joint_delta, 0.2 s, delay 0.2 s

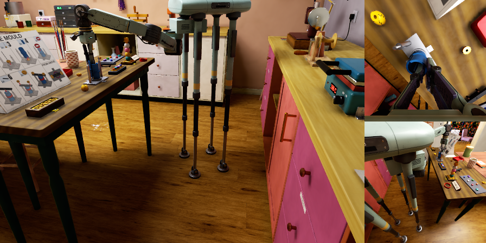R joints -62 109 77 73 75 108 -43, 751 225 984, -1 -1 -100, 47 -88 0, 6. Torso joints 570. Base. Camera 648 1724 1285, -24 -87 -43, -96 27 -1

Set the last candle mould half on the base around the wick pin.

R493498499509500498498494 B500500500
